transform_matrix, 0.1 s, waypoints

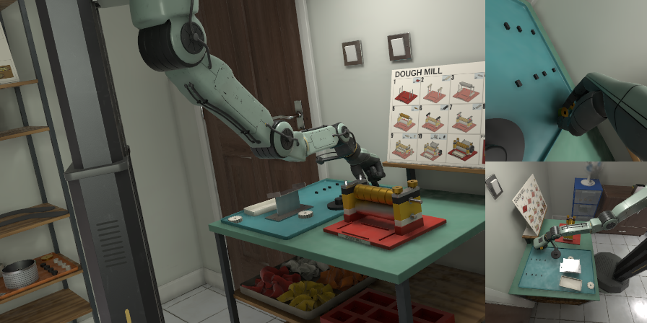R 690 460 784, 23 -21 -95, 72 70 2, 8, tips 20 37 148, 21 76 150, 8 53 77, -14 50 69. Base. Camera -1 -1158 1300, 16 97 -20, 97 -19 -16
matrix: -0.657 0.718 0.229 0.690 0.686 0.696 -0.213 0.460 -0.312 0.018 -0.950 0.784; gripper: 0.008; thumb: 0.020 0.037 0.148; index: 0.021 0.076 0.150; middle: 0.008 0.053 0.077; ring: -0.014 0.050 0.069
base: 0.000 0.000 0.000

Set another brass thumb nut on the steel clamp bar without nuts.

matrix: -0.663 0.712 0.231 0.690 0.683 0.701 -0.203 0.460 -0.306 0.023 -0.952 0.814; gripper: 0.000; thumb: 0.021 0.049 0.145; index: 0.023 0.063 0.146; middle: 0.008 0.054 0.076; ring: -0.014 0.052 0.067
